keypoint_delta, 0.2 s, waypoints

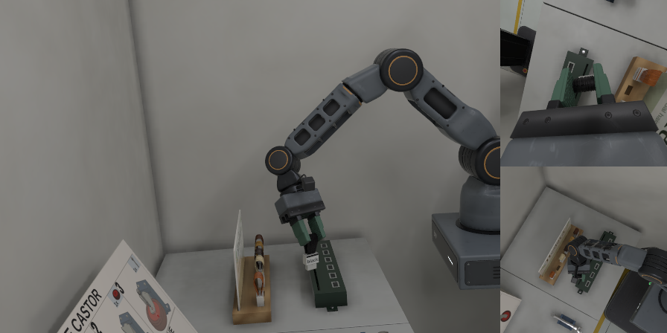R 96 444 1208, 24 83 -51, -88 -2 -47, 30. Camera 602, -2 22 98, 100 10 0

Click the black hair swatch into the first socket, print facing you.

R497501494493498501550500524
